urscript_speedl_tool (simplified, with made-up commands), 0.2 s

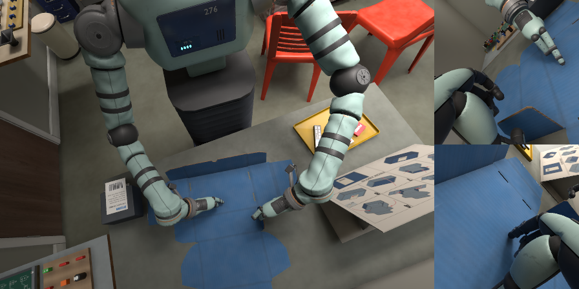R -114 792 78, 1 100 0, 98 -1 17, 62, tips 13 -12 102, 13 87 104, 5 37 63. L 69 722 45, -22 97 -13, 84 25 47, 28, tips 14 -11 90, 13 -68 91, 5 -37 62. Base. Camera 803, -10 93 37, 99 11 0

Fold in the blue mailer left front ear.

right: speedl(in_tool([0.000, 0.000, 0.000, 0.00, 0.00, 0.00]), a=5)
right: rq_move(109)
right: set_thumb([0.000, 0.000, 0.000])
right: set_index([0.000, 0.000, 0.000])
right: set_middle([0.000, 0.000, 0.000])
left: speedl(in_tool([0.039, 0.152, -0.053, -0.15, 0.08, 0.36]), a=5)
left: rq_move(165)
left: set_thumb([0.000, 0.000, 0.000])
left: set_index([0.000, 0.000, 0.000])
left: set_middle([0.000, 0.000, 0.000])
set_base([0.000, 0.000, 0.00])
